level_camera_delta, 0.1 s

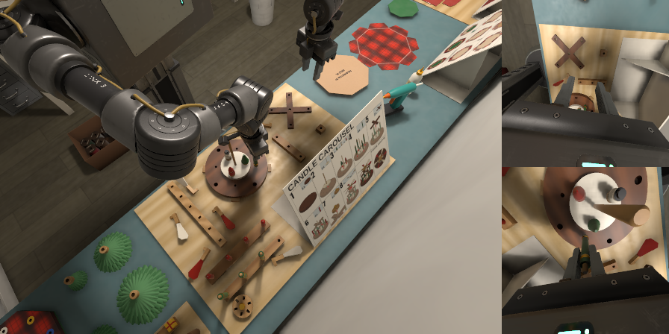R -41 747 388, 0 100 0, -48 0 88, 16. L 141 596 586, 0 100 0, 57 0 -82, 40. Base. Camera 877, -7 91 41, 100 7 0

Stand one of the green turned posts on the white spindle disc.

R500507500500500500484 L500500500
